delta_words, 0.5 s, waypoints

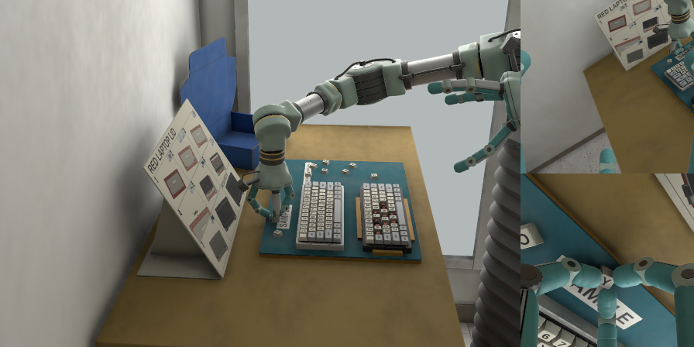R 14 785 1389, 0 100 0, -17 0 98, 14, tips 0 -14 132, 13 7 133, -13 8 133. L 306 400 1031, -89 37 28, 28 -5 96, 142, tips 0 82 147, 71 -41 147, -71 -41 147. Camera 802, -1 43 90, 100 2 0

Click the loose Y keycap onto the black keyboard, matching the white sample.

R right 71 up 44 near 4 tipnear 2 cw 5 tipleft 14 close 14t500504498i494497496m506497496 L right 1 tipaway 0
